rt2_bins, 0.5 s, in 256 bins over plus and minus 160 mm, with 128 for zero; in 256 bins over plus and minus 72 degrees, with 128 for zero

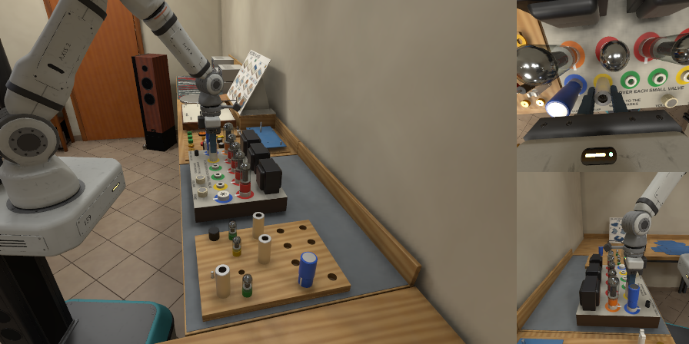R 426 331 113, 0 0 -100, 25 -97 0, 28. Base. Camera 589 -606 532, 0 88 -48, 100 2 3

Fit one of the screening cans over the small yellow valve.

0 128 128 119 128 128 128 255 128 128 128
